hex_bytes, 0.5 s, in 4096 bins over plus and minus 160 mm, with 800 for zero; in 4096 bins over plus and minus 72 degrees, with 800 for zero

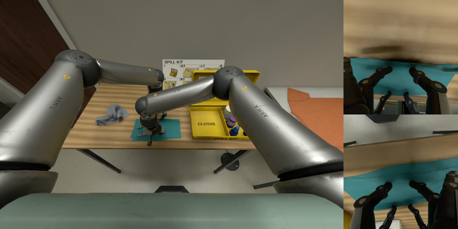R -100 620 338, -2 97 24, -100 -3 3, 37, tips 0 -28 145, 23 99 132, 0 26 146, -23 102 129. L -94 616 444, -3 99 -14, 100 2 -3, 36, tips 0 28 145, 23 -102 129, 0 -26 147, -23 -102 129. Base. Head 0 52. Camera 647, 0 79 61, 100 0 0

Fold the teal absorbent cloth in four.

80E7D389F800800800B528008008008008008008008008008008008008437E98A2800800800B60800800800800800800800800800800800800800800800800800
